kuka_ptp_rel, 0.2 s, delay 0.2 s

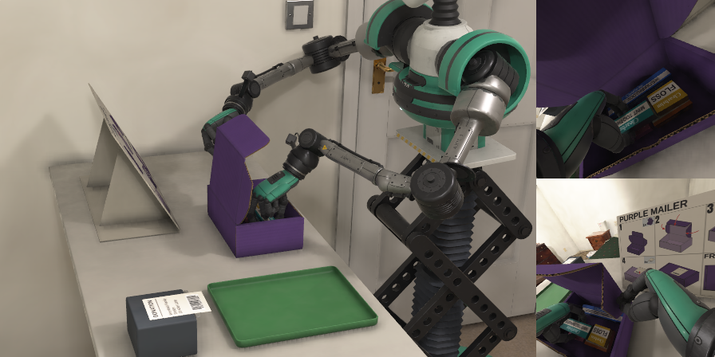R joints 47 62 -57 103 90 -26 39, 535 -130 152, -1 79 -61, 100 2 1, 0, tips 14 42 123, 24 48 125, 6 51 124, -10 41 61, -21 40 55. L joints 44 32 -64 108 16 -81 66, 479 52 39, 0 0 -100, -100 -2 0, 27, tips 15 -26 123, 24 -68 125, 6 -68 125, -10 -43 56, -22 -42 51. Torso joints 284. Base. Camera 1052 1803 900, -29 -88 -38, -95 30 2

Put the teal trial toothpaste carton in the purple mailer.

R: PTP_REL {A1 0.81, A2 -2.59, A3 -0.30, A4 -0.68, A5 -3.97, A6 -0.94, A7 3.54}
R: SET_thumb({thumb_x 0.5, thumb_y 1.1, thumb_z -0.6})
R: SET_index({index_x -0.6, index_y -0.9, index_z -0.3})
R: SET_middle({middle_x 0.0, middle_y -0.9, middle_z -0.9})
R: SET_ring({ring_x 0.0, ring_y 0.3, ring_z -0.9})
R: SET_little({little_x -0.1, little_y 0.6, little_z -1.0})
L: PTP_REL {A1 0.03, A2 -0.07, A3 -0.02, A4 -0.05, A5 -0.02, A6 -0.04, A7 0.00}
L: GRIP(11.9)
L: SET_thumb({thumb_x 1.3, thumb_y -1.1, thumb_z -0.6})
